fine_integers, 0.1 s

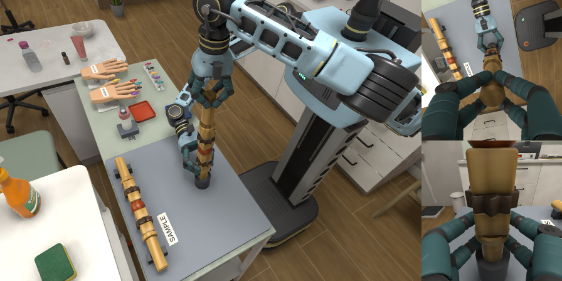R 485 -12 109, 0 99 -17, 100 0 0, 28, tips 18 -22 130, 19 23 131, -19 21 130, -19 -19 131. L 488 -12 410, 1 0 -100, -96 28 -1, 1, tips 19 10 130, 19 -7 129, -19 -8 129, -19 12 130. Base. Camera 732 381 825, -35 -52 -78, -87 48 7
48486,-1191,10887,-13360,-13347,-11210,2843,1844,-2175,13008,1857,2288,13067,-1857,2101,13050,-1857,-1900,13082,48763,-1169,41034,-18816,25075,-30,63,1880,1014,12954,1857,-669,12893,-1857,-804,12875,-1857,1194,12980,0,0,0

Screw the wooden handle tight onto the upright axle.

48490,-1293,10886,-13362,-13364,-11206,1370,1851,756,11639,1857,-2338,9808,-1857,-2376,9871,-1857,2417,10078,48787,-1230,40893,-10279,29637,-47,0,1840,69,12528,1857,714,12208,-1857,707,12183,-1857,-543,12174,-7,-14,0
